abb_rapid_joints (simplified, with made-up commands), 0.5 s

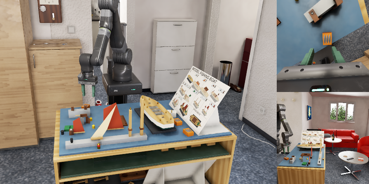R joints 34 37 107 1 36 -8, 345 -273 108, 0 1 -100, -46 -89 -1, 54. Torso joints 480. Base. Camera 1912 -375 713, -90 24 -35, 25 97 3
MoveAbsJ [34.4,37.3,106.9,0.7,36.3,-7.5], v10, fine, tool0;
g_MoveTo 53.5;
Set_torso [480.4];
Set_base [0.0,0.0,0.0];

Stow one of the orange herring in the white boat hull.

MoveAbsJ [36.7,43.0,104.6,-0.2,32.7,-8.0], v100, fine, tool0;
Set_base [0.0,0.1,0.0];
